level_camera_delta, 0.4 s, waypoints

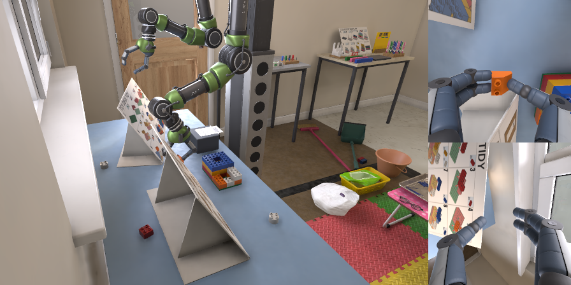R -383 317 1332, -60 70 -38, -65 -71 -28, 46, tips 0 -32 146, 12 31 147, -12 32 147. L -137 607 976, -7 100 -5, 96 8 26, 22, tips 0 20 128, 12 -19 130, -12 -19 130. Base. Camera 660, 0 47 88, 100 -1 0

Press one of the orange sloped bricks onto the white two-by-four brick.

R499500500t500500500i500500500m500500500 L554468526505411501485t500489494i500509496m500510495 B500500500
